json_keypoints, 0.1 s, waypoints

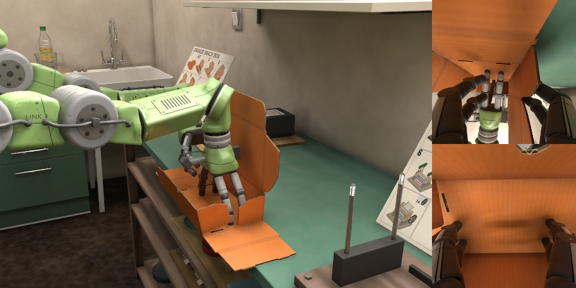R 566 -20 13, 6 0 -100, -2 100 0, 126, tips 18 -79 144, 18 79 144, -18 78 144, -18 -78 144. L 589 118 56, 2 -83 -55, 100 4 -4, 63, tips 18 40 147, 18 -39 146, -18 -39 146, -18 40 146. Base. Camera 206 -845 470, 37 87 -32, 92 -39 -1
{"right": {"points": [558.4, -20.4, 132.8, 567.4, -93.4, 13.1, 563.9, 52.6, 12.9], "thumb": [18.4, -79.1, 143.8], "index": [18.4, 79.0, 144.0], "middle": [-18.4, 77.7, 144.4], "ring": [-18.4, -78.1, 144.4]}, "left": {"points": [587.4, 218.0, 122.0, 630.5, 119.6, 54.5, 548.0, 116.2, 57.4], "thumb": [18.2, 40.0, 147.0], "index": [18.4, -38.6, 146.5], "middle": [-18.4, -38.6, 146.5], "ring": [-18.4, 39.9, 146.1]}, "base": [0.0, 0.0, 0.000]}

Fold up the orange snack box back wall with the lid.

{"right": {"points": [556.5, -21.4, 125.0, 565.8, -94.2, 5.2, 561.9, 51.9, 5.3], "thumb": [17.4, -72.9, 146.2], "index": [18.4, 73.0, 146.0], "middle": [-18.4, 77.7, 144.9], "ring": [-18.4, -78.1, 143.9]}, "left": {"points": [564.8, 197.5, 101.4, 623.9, 105.0, 38.2, 543.8, 95.1, 29.9], "thumb": [18.2, 38.9, 147.0], "index": [18.4, -38.9, 146.5], "middle": [-18.4, -38.9, 146.5], "ring": [-18.4, 35.5, 145.7]}, "base": [-0.1, -0.7, 0.000]}
